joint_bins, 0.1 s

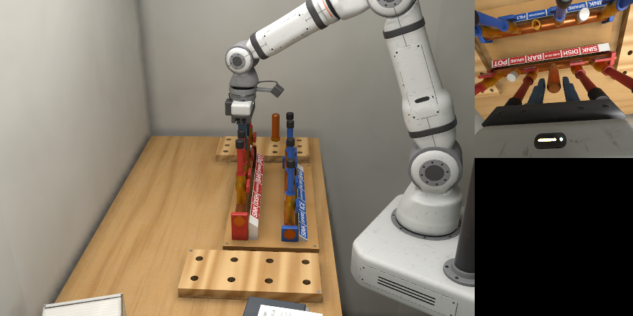R joints -17 14 108 0 58 168, 508 138 193, 0 0 -100, -49 87 0, 35. Torso joints 473. Base. Camera -246 1136 749, 55 -71 -43, -80 -61 -2

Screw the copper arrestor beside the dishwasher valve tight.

128 128 128 128 128 90 82 128 128 128 128
